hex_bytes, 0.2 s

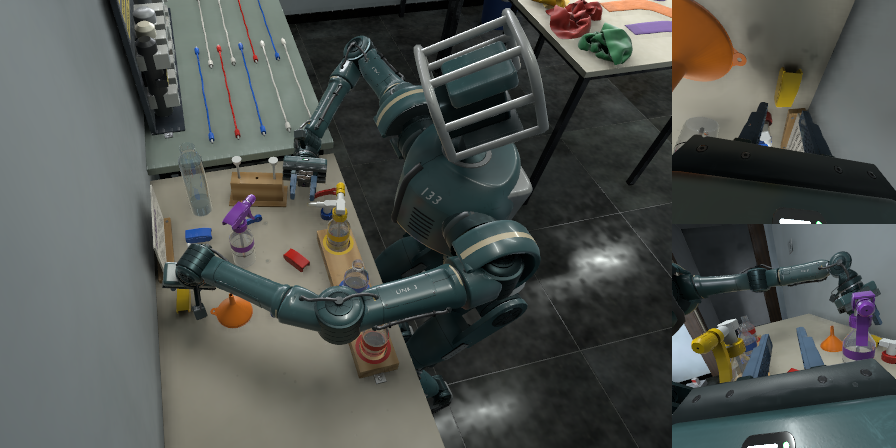R -41 924 839, -2 -10 -99, -100 -5 3, 36. L -301 1017 628, -32 90 30, -95 -28 -15, 45. Base. Camera 1087, 3 78 63, 100 -4 0

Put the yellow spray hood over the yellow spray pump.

800800800800800800AD2800800800800800800979800800800
